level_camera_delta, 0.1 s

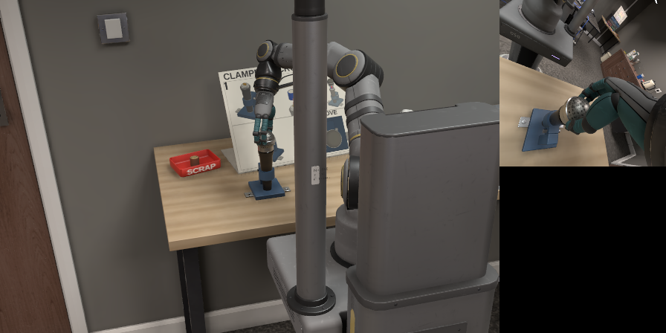R 14 545 1357, -1 100 0, -33 -1 -94, 44, tips 13 9 104, 18 66 105, 3 66 106. Base. Camera 706, -2 42 91, 100 5 0

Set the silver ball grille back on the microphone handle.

R500499500500549499485t501523496i499487498m501490498 B500500500
